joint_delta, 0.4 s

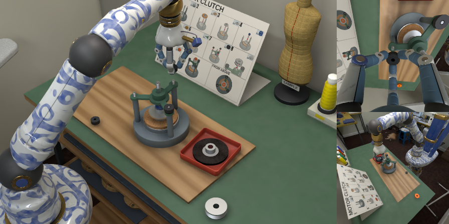R joints 26 37 47 66 -26 87 -142, 589 1 1004, 0 0 -100, -93 38 0, 24, tips 0 -19 146, 18 10 146, -18 10 146. Torso joints 427. Base. Camera -227 -881 1872, 50 56 -66, 71 -70 -5

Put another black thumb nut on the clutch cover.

R504501499516500484502484t500508497i492495496m510493495 B500500500
